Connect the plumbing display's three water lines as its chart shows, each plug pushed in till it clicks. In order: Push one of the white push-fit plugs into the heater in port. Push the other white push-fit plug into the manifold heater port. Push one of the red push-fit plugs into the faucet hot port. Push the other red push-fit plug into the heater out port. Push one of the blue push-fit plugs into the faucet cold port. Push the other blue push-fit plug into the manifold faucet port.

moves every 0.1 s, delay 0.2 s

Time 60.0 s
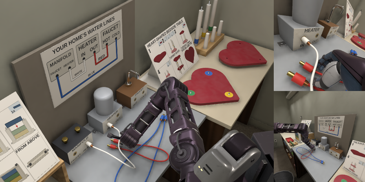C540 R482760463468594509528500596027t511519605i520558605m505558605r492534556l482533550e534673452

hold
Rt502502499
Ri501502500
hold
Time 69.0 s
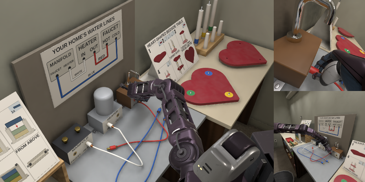C540 R503751525479596518567500574011t514529604i521553606m507551606r491536547l481535543e533674452

R503492496t499490499i500509499m500510499r500500501l500500501
R505486494t499488499i500510499m499511499r500500503l501498503
R508476488499495499500t499492500i500505499m500506500r500499504l500499503
R511468480498490498500i500501500r500498506l501498504e540477498
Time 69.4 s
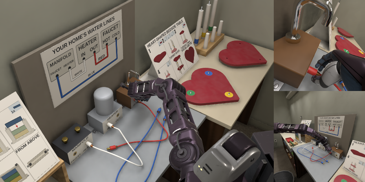C540 R504749524479596518567500574029t513520604i520561605m506560605r491536548l481535544e535672452

R511469466497482496500t500500501l501499503
R508477453497477495500i500499500
R503488442497474494500r500500502l500500501
R499497436497474494500l500500501
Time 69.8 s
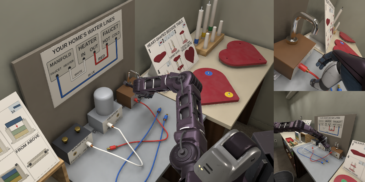C540 R508738512481597511550500586034t513516605i520562605m506562605r491534554l482533548e552662451

R496506432497475493500l500500501
R494511430497476493500e514492494
R493515434498477494500
R492517441498479495500
